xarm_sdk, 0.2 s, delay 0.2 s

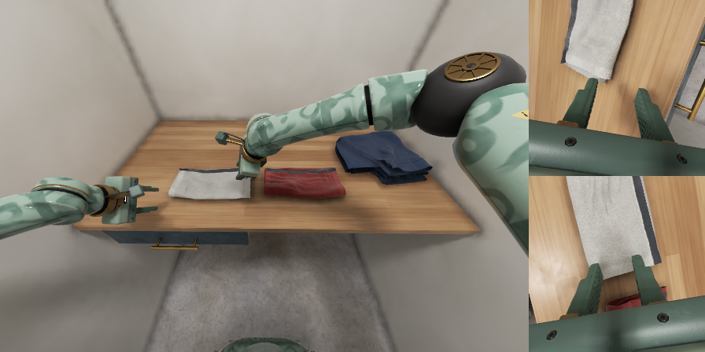R 571 78 936, 35 38 -86, 93 1 38, 36. L 484 333 901, 61 -19 -77, -79 0 -62, 44. Base. Head 0 46. Camera 166 0 1326, 70 0 -72, 0 -100 0
right.set_servo_cartesian([571.1, 77.7, 935.6, 156.1, -20.7, 99.2])
right.set_gripper_position(277)
left.set_servo_cartesian([483.6, 333.4, 901.2, -141.5, -8.5, -96.5])
left.set_gripper_position(344)
base.move(0.0, 0.0, 0.0)
head.move(0.0, 45.8)

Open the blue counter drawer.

right.set_servo_cartesian([571.4, 77.6, 935.4, 156.1, -20.7, 99.2])
left.set_servo_cartesian([416.8, 323.3, 849.8, -127.3, -4.3, -95.5])
base.move(0.2, 0.0, 0.0)
